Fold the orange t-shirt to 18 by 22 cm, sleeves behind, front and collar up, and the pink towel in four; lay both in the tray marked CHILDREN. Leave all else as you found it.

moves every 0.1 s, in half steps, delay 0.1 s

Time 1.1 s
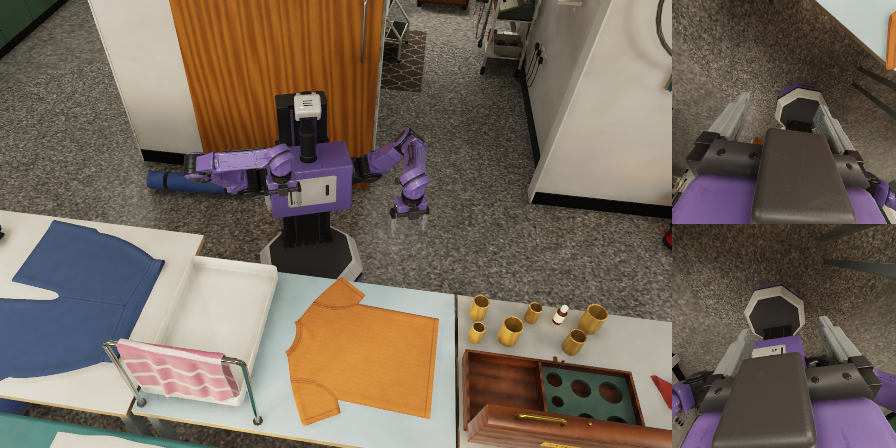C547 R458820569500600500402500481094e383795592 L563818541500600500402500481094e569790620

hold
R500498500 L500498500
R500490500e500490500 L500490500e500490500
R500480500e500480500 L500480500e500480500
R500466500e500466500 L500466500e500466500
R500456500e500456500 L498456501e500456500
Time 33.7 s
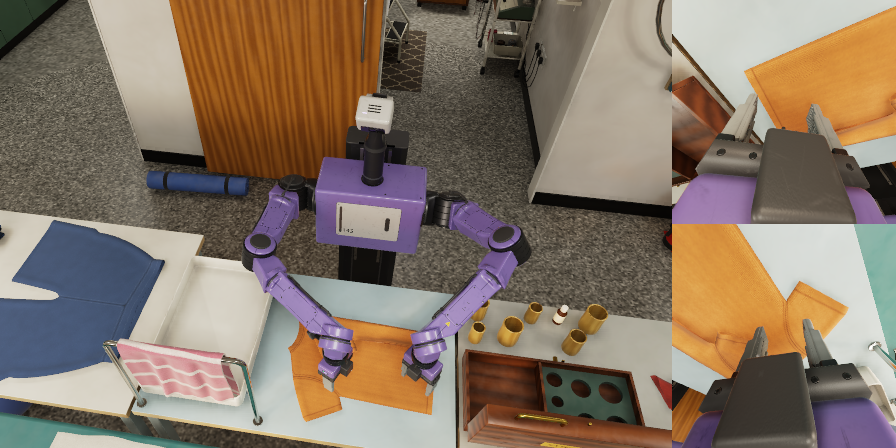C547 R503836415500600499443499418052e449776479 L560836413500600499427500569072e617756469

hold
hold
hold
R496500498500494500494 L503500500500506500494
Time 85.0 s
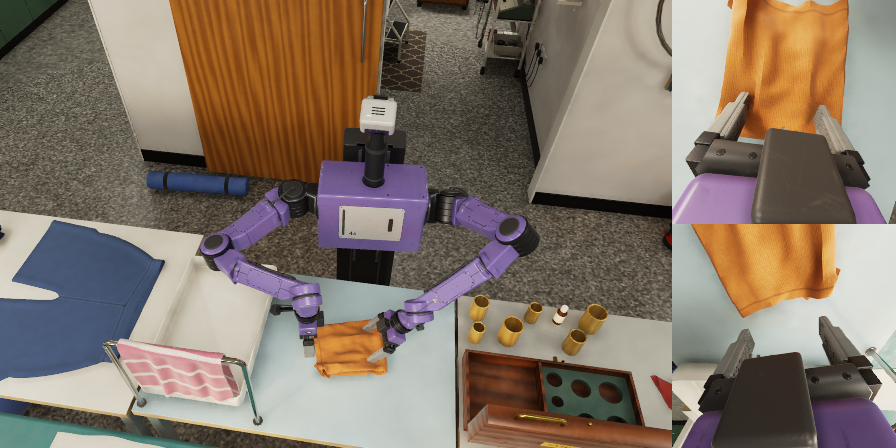C547 R484834445500600499508499400094e417793494 L529849450439579495492500600094e623753477

R503500495500500500493
R507500486
R513500475e518506481
R516502467502500499493e524506476
R521502460e535510470
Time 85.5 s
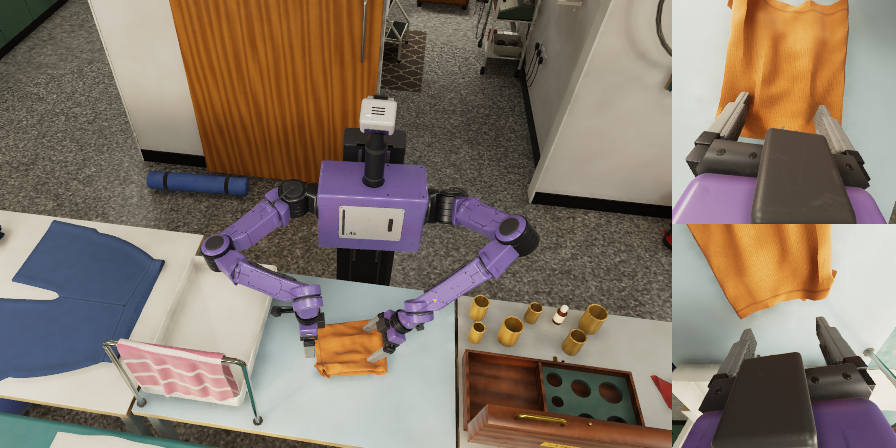C547 R484834443500600499508499400087e418793493 L529849450439579495492500600094e623753477

R524502455500500500493
R526502454
R526502454500500500493
R526502454
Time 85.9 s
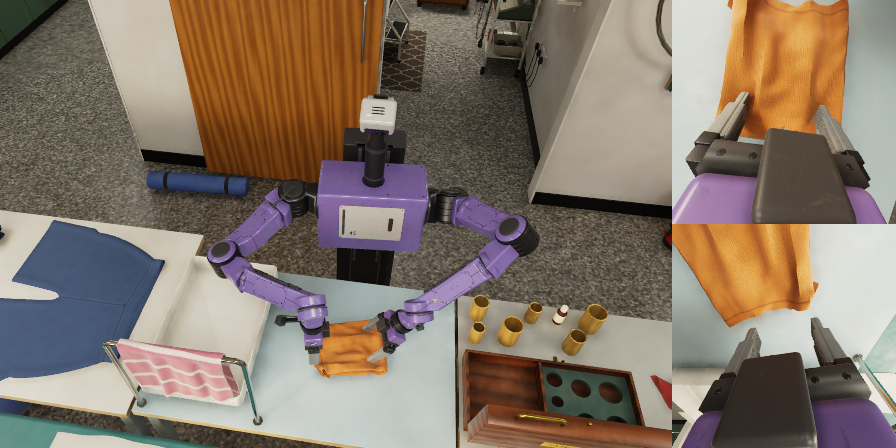C547 R489835435500600500508500400066e425794486 L529849450439579495492500600094e623753477

R526504454500500500493
R526510456
R524516463500500500493e537516479
R519530479
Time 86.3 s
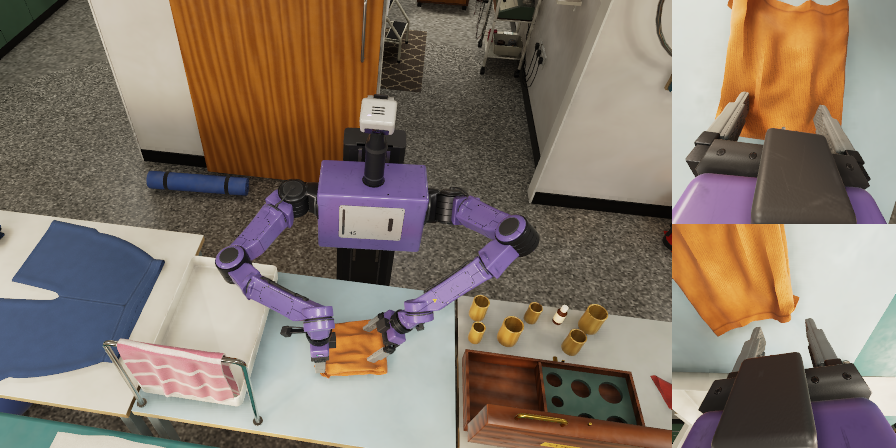C547 R493835428500600501509501400059e430794483 L529849450439579495492500600094e623753477

R512542495500500500493
R505548506
R503550513499500498493
R502546514
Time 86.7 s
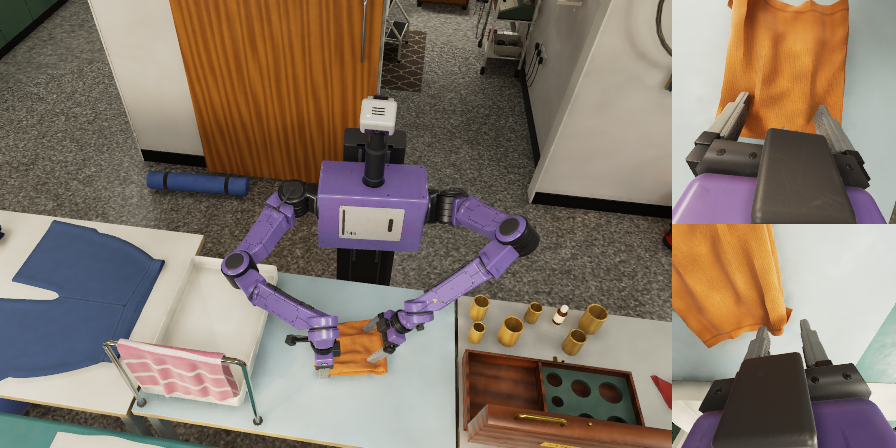C547 R495842427500600501509501400038e433799482 L529849450439579495492500600094e623753477

R503540516500500500493e494526511
R503530513
R502522511500500500493
R502512506
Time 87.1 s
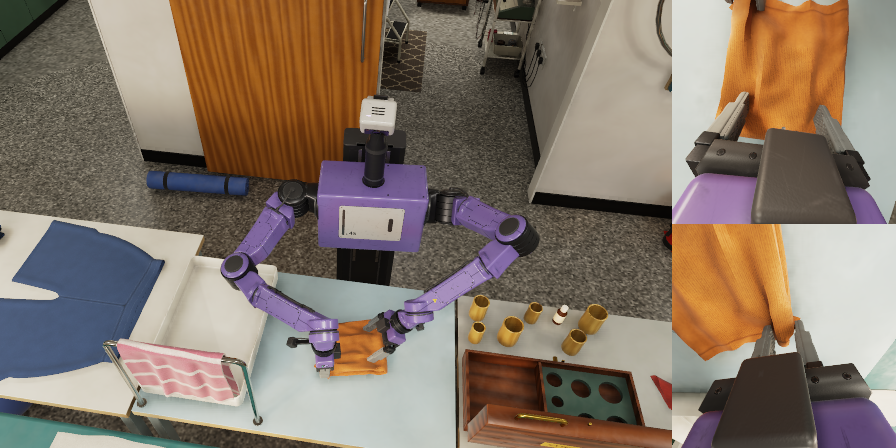C547 R495848429500600501508501400031e432802483 L529849450439579495492500600094e623753477

R500506503500500500493
hold
R500502500500500500495
hold
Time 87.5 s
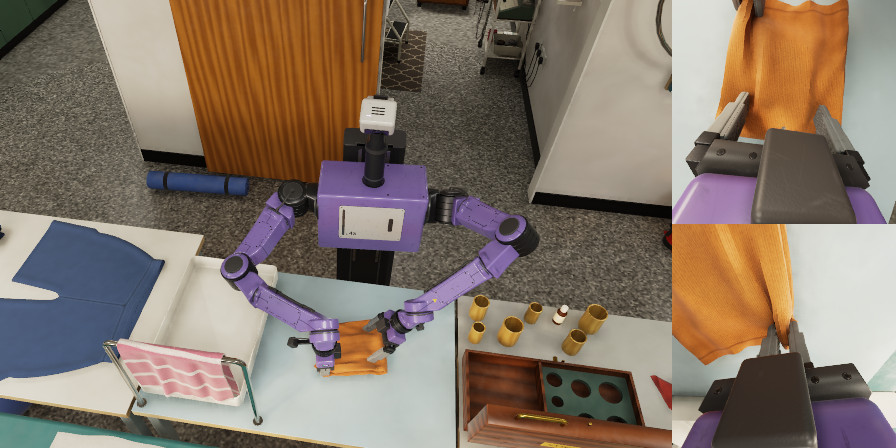C547 R496850430500600501508501400017e432803483 L529849450439579495492500600094e623753477

hold
R500490500
R497480500
R496464501
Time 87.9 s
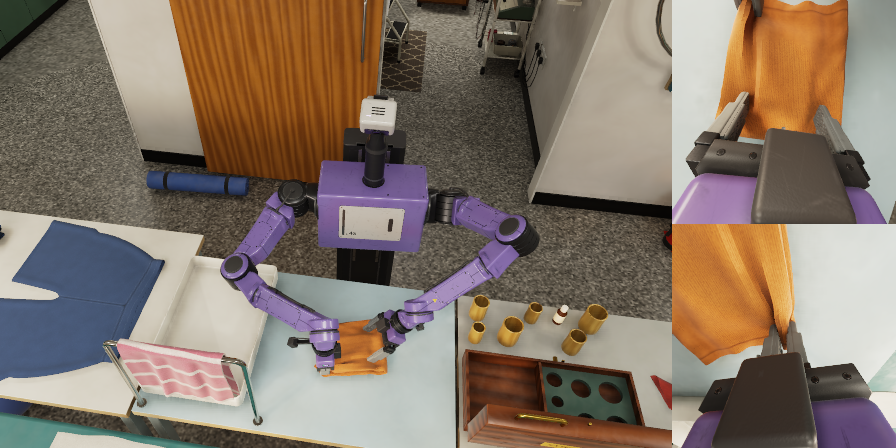C547 R496849430500600500508500400013e432802483 L529849450439579495492500600094e623753477

R493452504
R488440508e486468502
R482434513e483468504
R472434516e475468511
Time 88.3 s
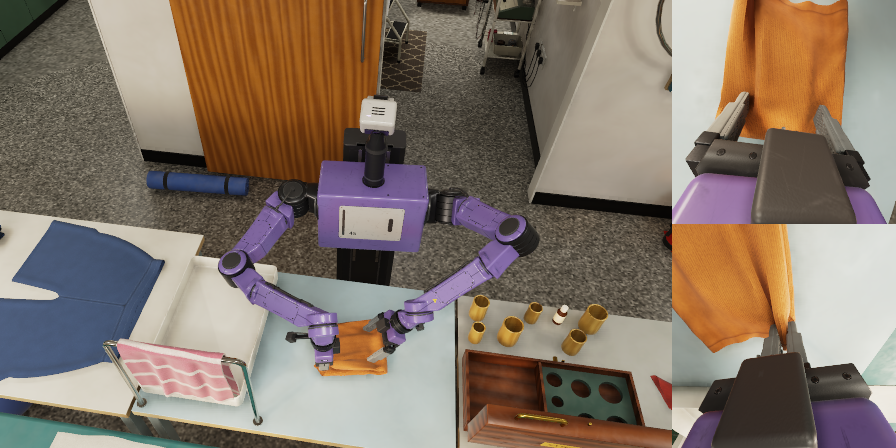C547 R494841431500600500509500400012e430797484 L529849450439579495492500600094e623753477

R466436522e471464515
R461442526e463462521
R458446528e461464526
R452452531e461474531
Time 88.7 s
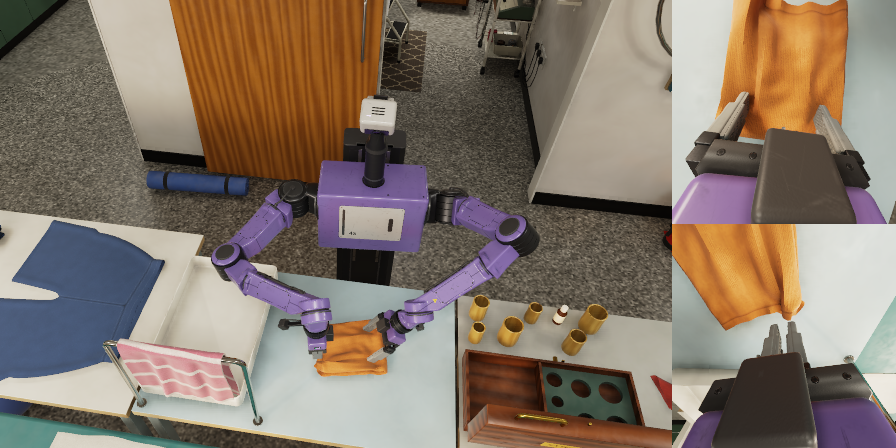C547 R490832434500600500508500400012e426793486 L529849450439579495492500600094e623753477

R449456533 Le497498497
R451464532
R457474530
R466478522
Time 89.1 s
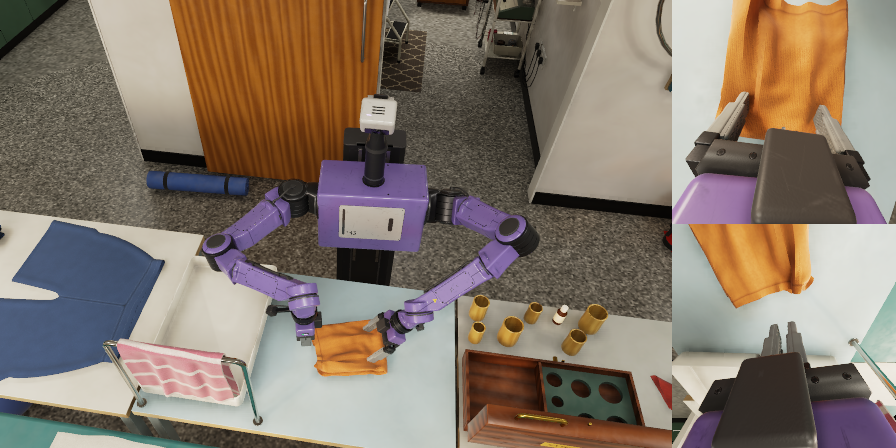C547 R481824439500600500508500400012e419789492 L528849450439579495492500600094e623753477

R475486517
R484492509
hold
hold
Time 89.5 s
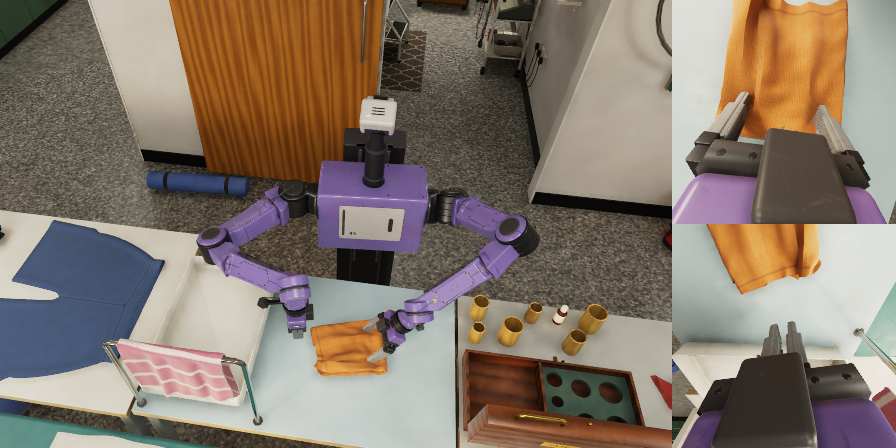C547 R477821443500600500509500400012e415787496 L529849450439579495492500600094e623753477

R500500500
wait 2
R506504495500500500496
R513510491
R522518483500500500497
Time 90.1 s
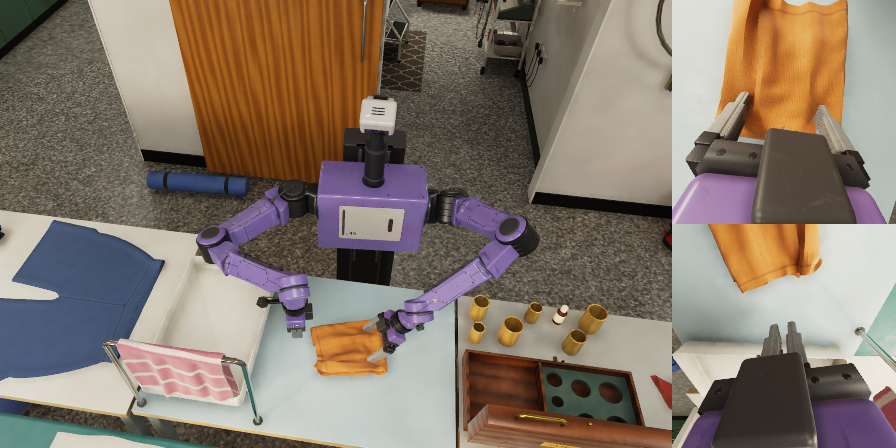C547 R477821442500600500509500400006e415787495 L528849450439579495492500600094e623753477

R531524478
R537530473
R543532470
R543534468
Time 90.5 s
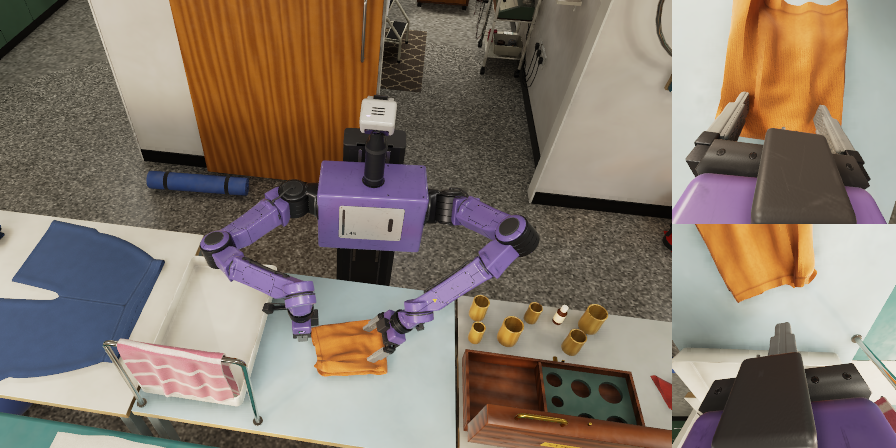C547 R482825439500600501509501400000e420789490 L529849450439579495492500600094e623753477

R543536468
R542540469
R542542472498500501500e539530474
R533548477
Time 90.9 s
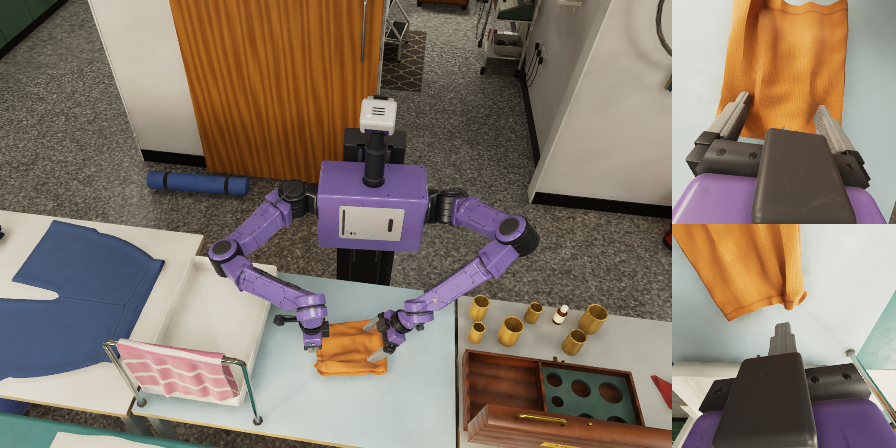C547 R489831433500600501508501400000e427792485 L529849450439579495492500600094e623753477

R522554486
R510562494
R503564500e499538508
R500560503e498536510
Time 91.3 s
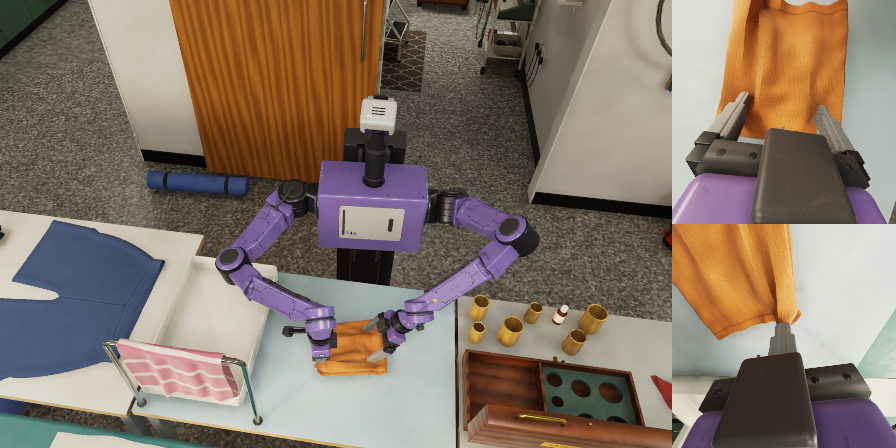C547 R493839431499600500508501400000e429797484 L529849450439579495492500600094e623753477

R500550503e498532510
R500540503e499526508
R500530503
R500518503
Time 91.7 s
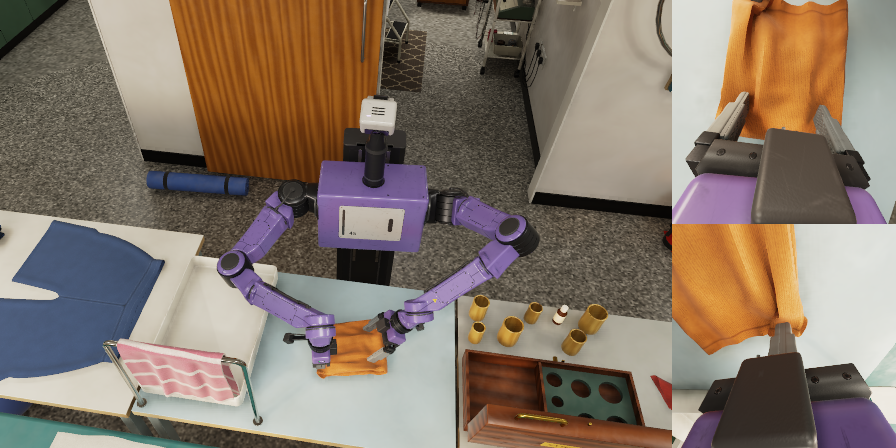C547 R493848431499600500509500400000e429802485 L529849450439579495492500600094e623753477

hold
hold
hold
hold
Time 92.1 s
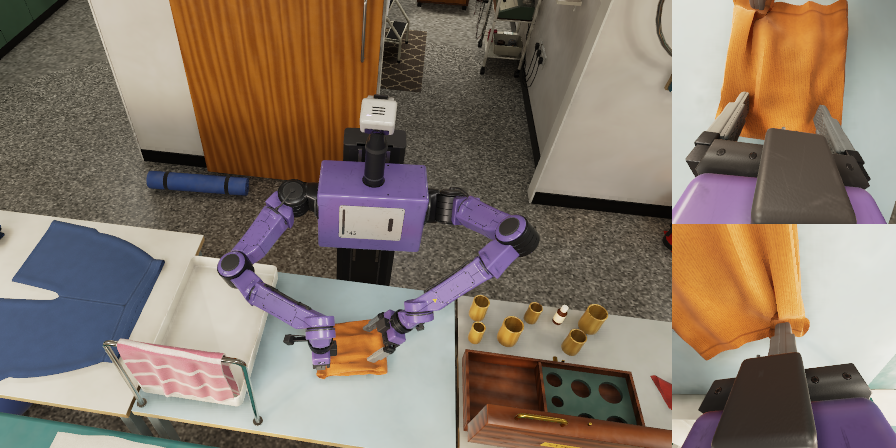C547 R493850432500600500508500400000e429803486 L529849450439579495492500600094e623753477

R500492500
R498480501
R497464503
R493450504
R488440508e486468502
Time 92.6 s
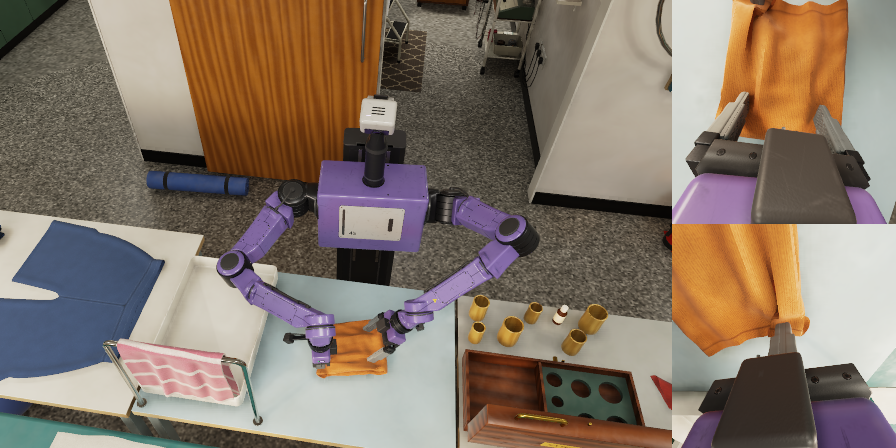C547 R492846432499600500509500400000e428800485 L529849450439579495492500600094e623753477

R482434513e481468506
R476434518
R469436522
R463440527
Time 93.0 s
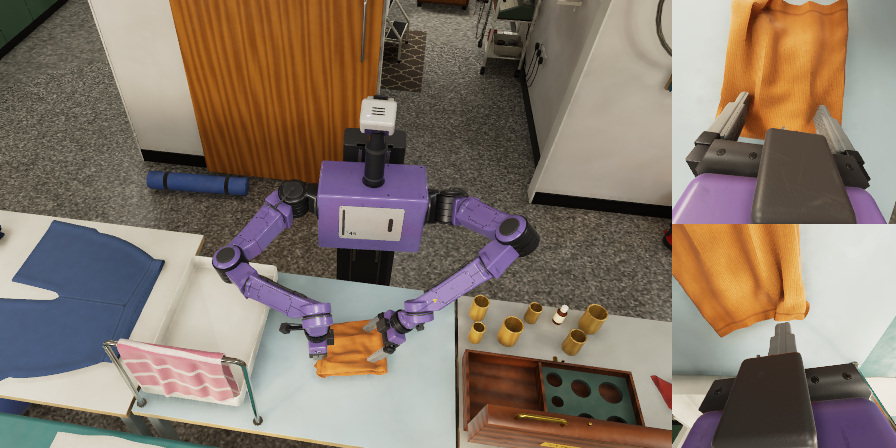C547 R489836434500600500508500400000e425794487 L529849450439579495492500600094e623753477

R458444531
R455450534
R452456536e461478537
R454464535
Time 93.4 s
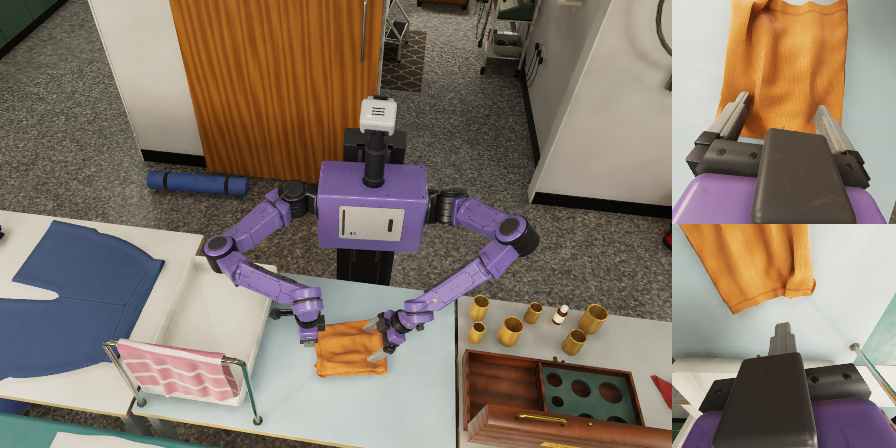C547 R483827439500600499509500400000e420790491 L529849450439579495492500600094e623753477

R457470530
R467478523
R476486518
R485492510
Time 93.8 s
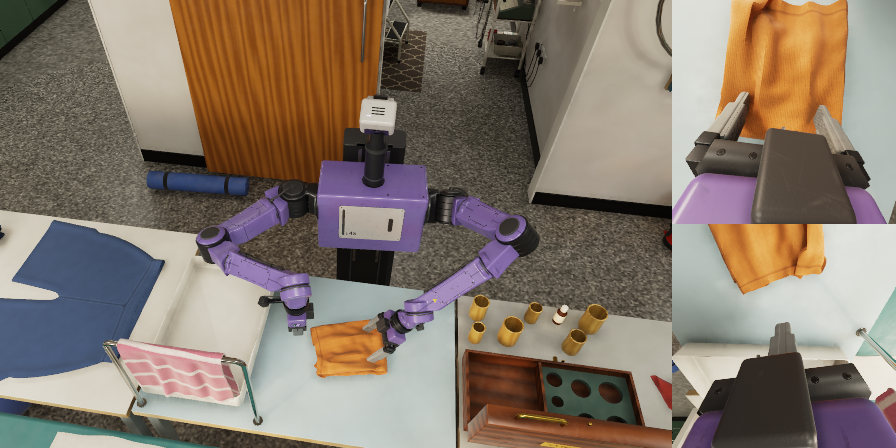C547 R476821445500600500508500400000e413786498 L528849450439579495492500600094e623753477

hold
hold
hold
hold
L500502497 B499500500
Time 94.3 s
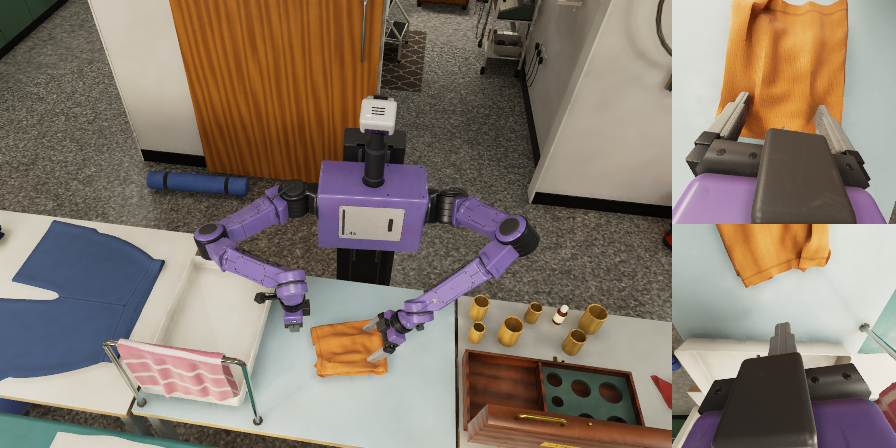C547 R474820446499600500509500400000e413786498 L529849450439579495492500600094e623753477

L500502494 B497500499
R498500501 L501502492 B495500498
R497500503 L502502487500498500500 B494500497
R495500504 L501502483 B492500496
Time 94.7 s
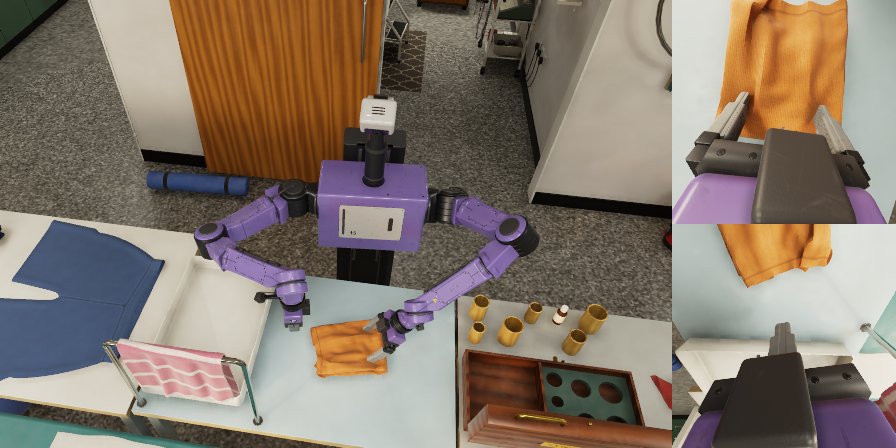C547 R474821447499600500508500400000e412786500 L528849450439579496492500600094e623754478

R494500502500502500500 L502502477 B490500495
R495500504 L502502475 B488500494
R495500504 L505502472502498499500 B487500494
L505502469 B486500493
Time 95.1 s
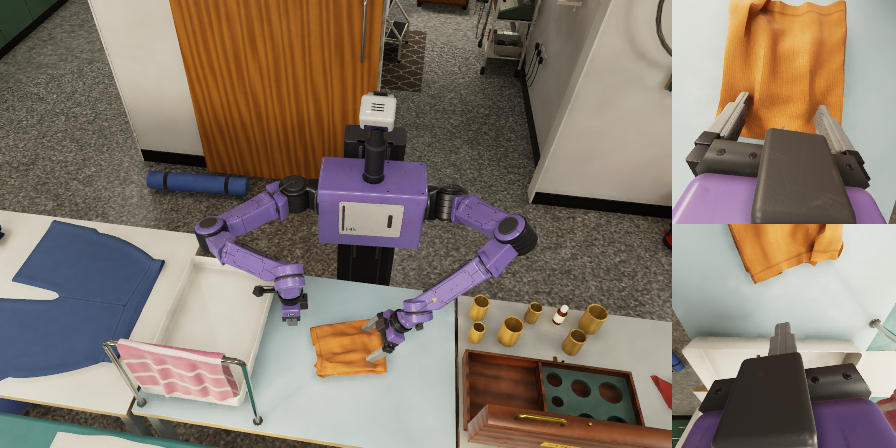C547 R472821453499600500506500400000e411786508 L528849450439579496493500600094e623756481

L507502465500496500500 B485500493
R497500500 L508502464 B484500492
L508502461500496500500 B484500493
L510502460 B483500492
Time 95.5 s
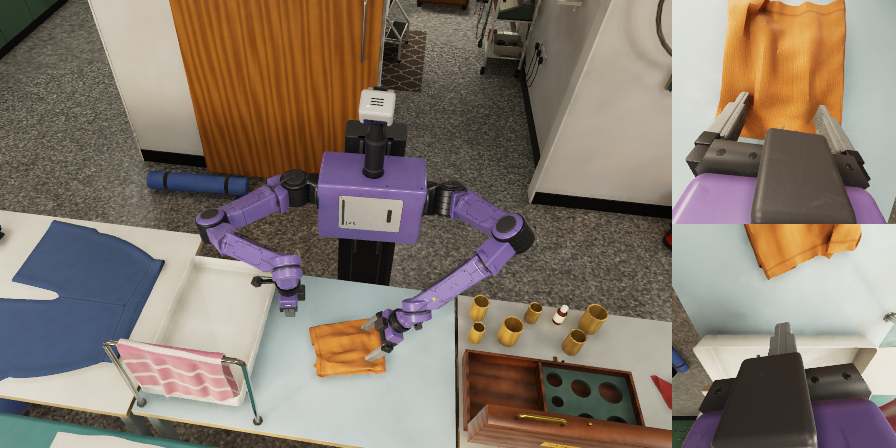C547 R470821461499600500504500400000e410786517 L527849451439579496493500600094e623759484

L511504458502496499500 B483500492
R498500501 L511502458 B483500492
L510502460500496500500 B484500493
R500500500 L510502462 B484500493
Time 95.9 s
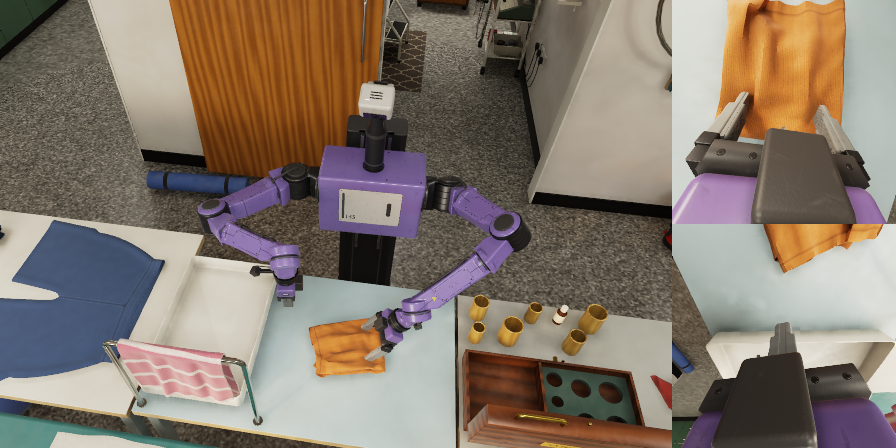C547 R468821469499600500502500400000e410786527 L527849451440580496493500600094e622761489

L511502464500496500500 B484500493
L511502464500496500500e506522495 B485500493
L509502468e505520496 B487500494
R502500499 L511504470500496500500 B488500494
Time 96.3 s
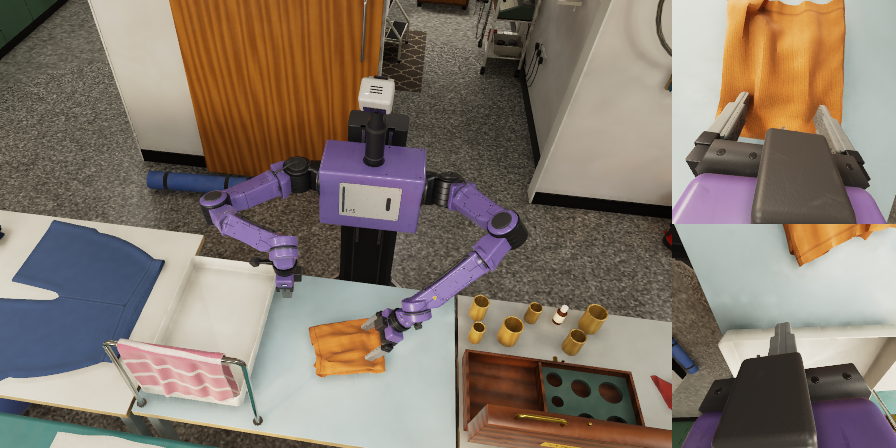C547 R467820477499600500500500400000e410786536 L527849451440580496493500600094e622764492

R503502497 L510504472 B490500495
R503500497 L510502478 B491500496
R505500496 L510502481502498499500 B493500497
L511502485 B495500498
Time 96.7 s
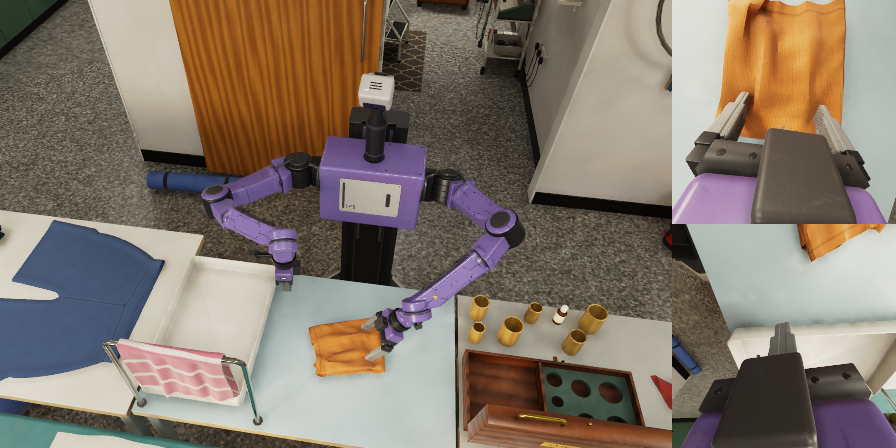C547 R466821482499600500498500400000e410786541 L527849451440580496493500600094e622766495

R505500496 L509502489502498499500 B497500499
R505502496500498500500 L508504493500498500500
R505500496 L507504496
R503500497 L506504500500498500500
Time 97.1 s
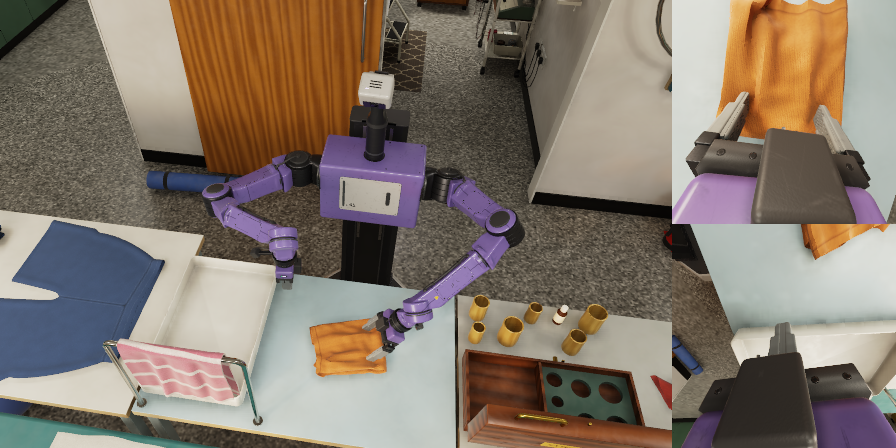C547 R467821483499600500499500400000e411786541 L528849450440580495492500600094e623766495

L504502499
hold
hold
L497500505
L495500512
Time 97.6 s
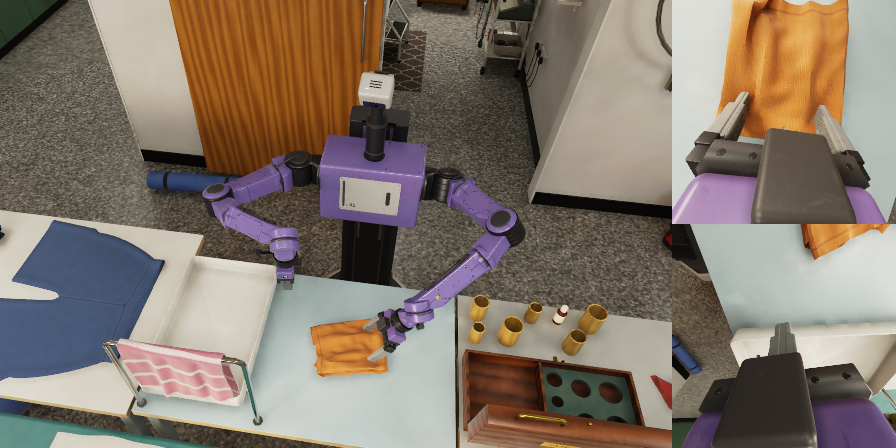C547 R467821482499600500499500400000e411786541 L529849450440579495491500600094e623766496

L491502521500498497500
L487502527502496496500
L482502534501490492500
L477502538502486490500
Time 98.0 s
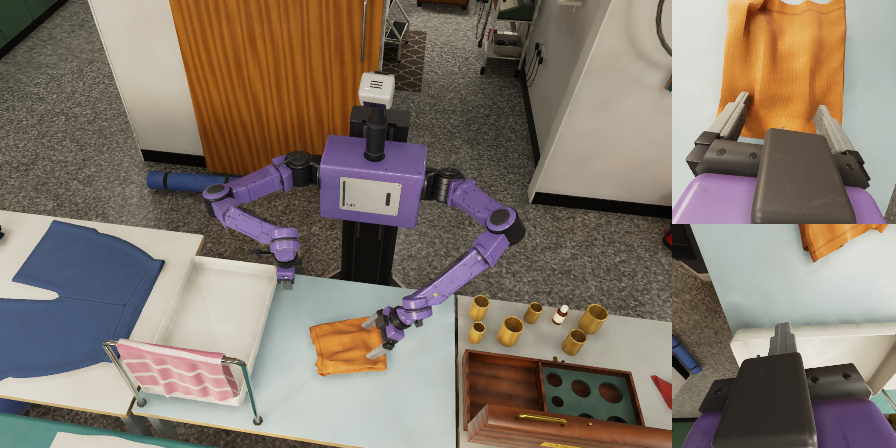C547 R467821482499600500499500400000e411786541 L528849453440580494490500600094e622764496

L477504538503482485500
L479504540504480483500
L480504535504476480500
L482504534506476482500
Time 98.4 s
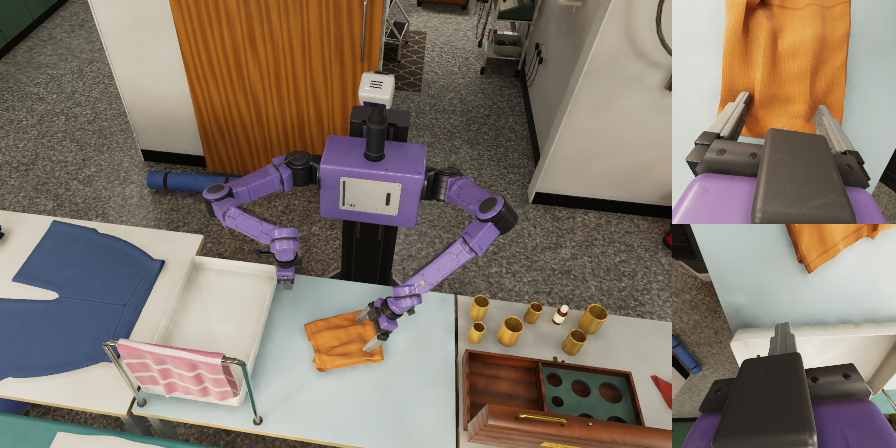C547 R467821482499600500499500400000e411786541 L524849460448585489479500598094e608749498

L484504533507474481500
L484504530507474481500
L485504529507472481500
L487504527508472482500
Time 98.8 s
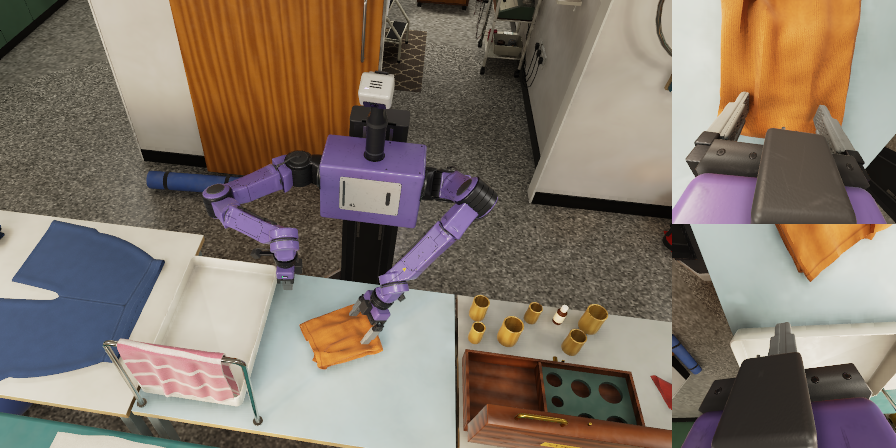C547 R467821482499600500499500400000e411786541 L521849465460590485464500593094e592739504

L485504526510472484500
L485504526510472484500
L485504526510472484500
L485504526511472485500
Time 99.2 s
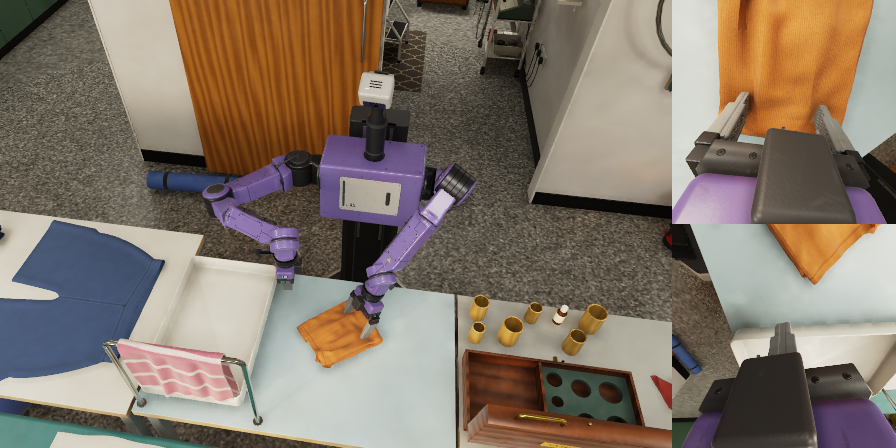C547 R467821482499600500499500400000e411786541 L519850469472595484449500586094e579734510

L485504526509472486500
L485504526511472488500
L487504525509474489500
L488502523509478492500
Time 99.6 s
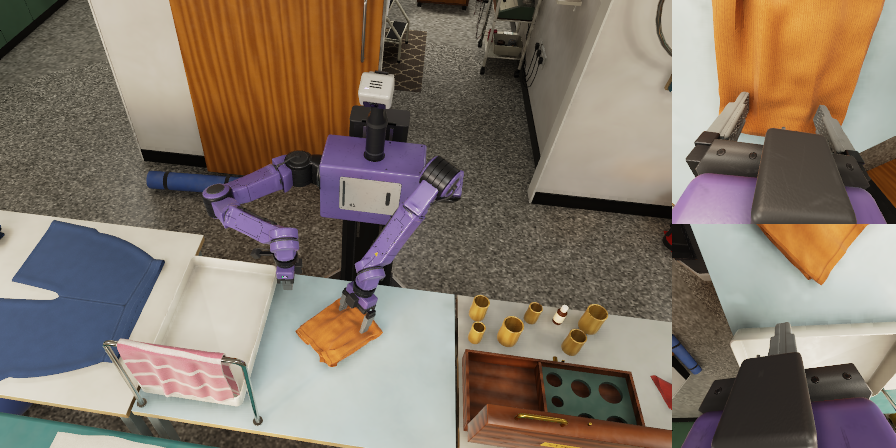C547 R467821482499600500499500400000e411786541 L517850473483597485436500576094e571733514

L490502519508482493500
L492502515507488496500
L494502508506492498500
hold
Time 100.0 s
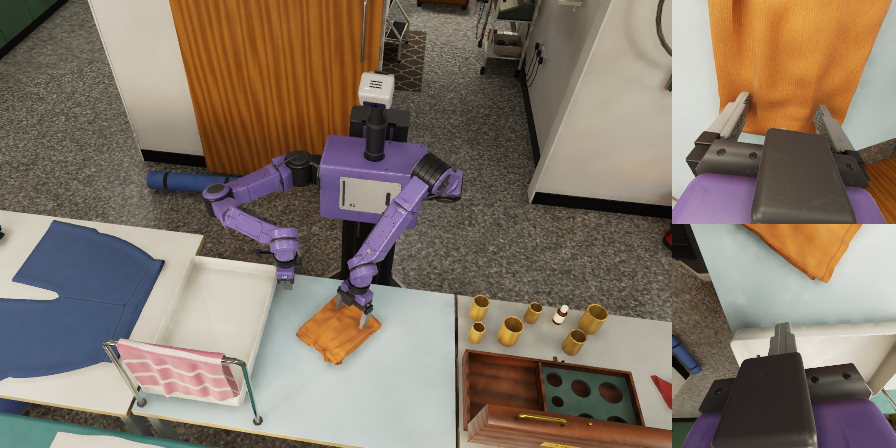C547 R467821482499600500499500400000e411786541 L516850476488598487428500570094e568733516

hold
hold
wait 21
Le512504487
Le532512470
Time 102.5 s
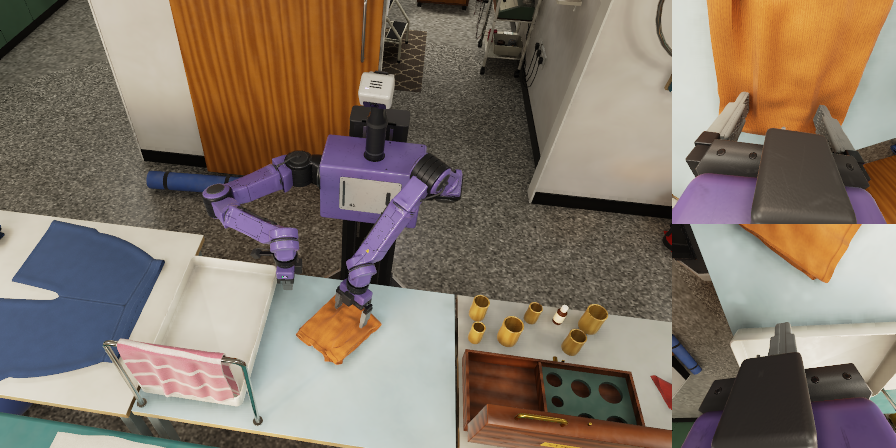C547 R467821482499600500499500400000e411786541 L516850476489599488427500568094e567733516

Le550520454
L498502501e562528446
L498502501e568536441
Le571546438
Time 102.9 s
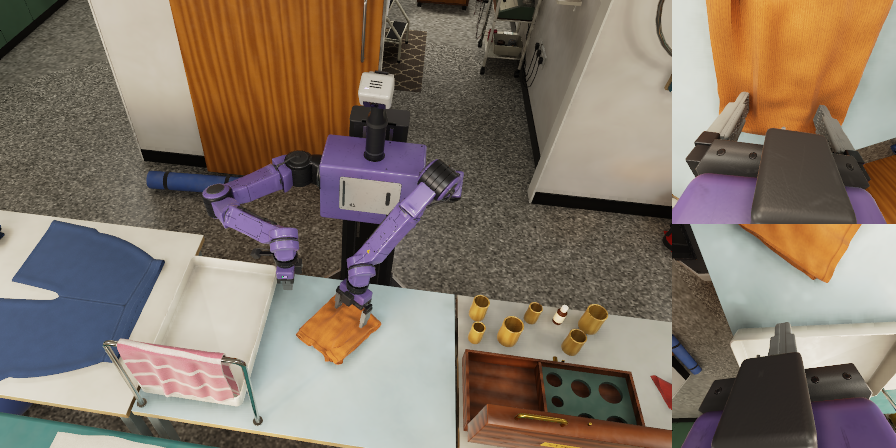C547 R467821482499600500499500400000e411786541 L516850476489599488427500569094e576737508

Le575558437
Le575568437
Le575580440
Le570586447
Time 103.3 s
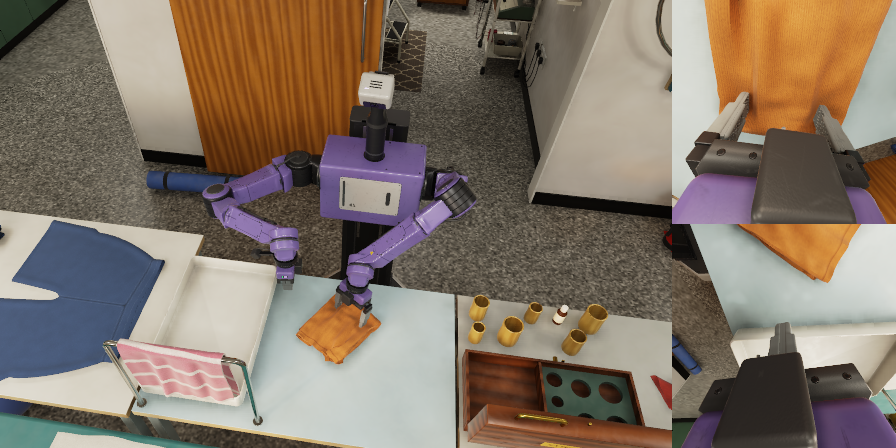C547 R467821482499600500499500400000e411786541 L515850477489599488427500569094e588747498

L498502501500496500500e547568462
L498502504502492499500
L495502510503486497500
L492502515507482496500
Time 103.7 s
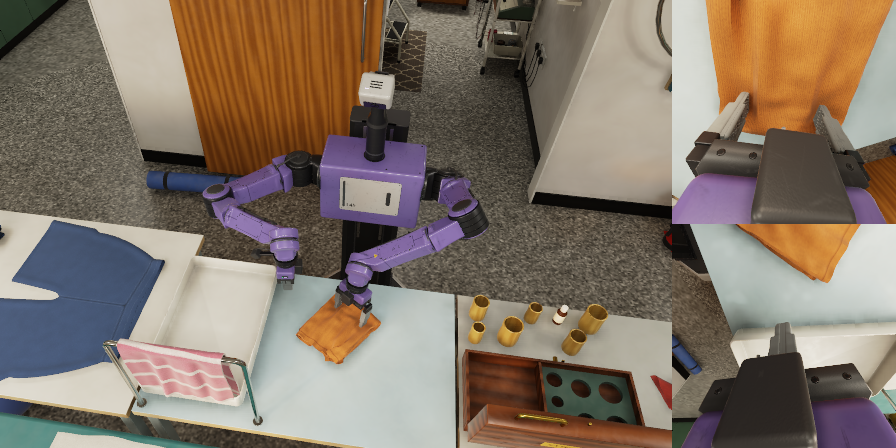C547 R467821482499600500499500400000e411786541 L515850477490599488425500567094e593755493

L489502520509476495500
L488502523509474495500
L488504526507470496500
L488504529506470498500
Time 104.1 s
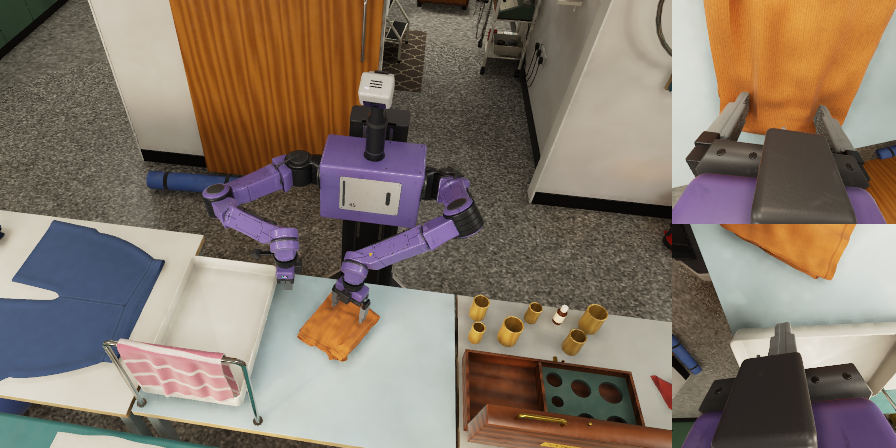C547 R467821482499600500499500400000e411786541 L514850480493599491418500558094e590754494

L488502532504468499500e475492508
L486502533504468499500
L483502536503468500500
L483502539503470500500
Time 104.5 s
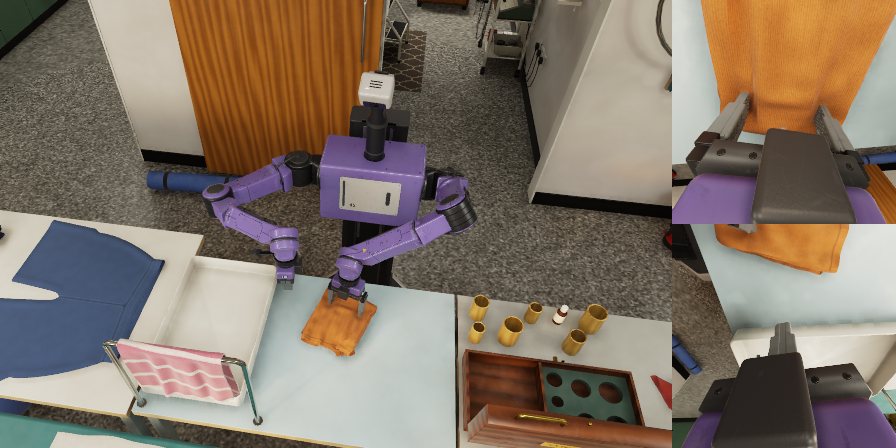C547 R467821482499600500499500400000e411786541 L512850486497600492408500540094e584751497

L482502540501472502500
L483502541501474502500
L482502540501476502500
L480502541501480502500
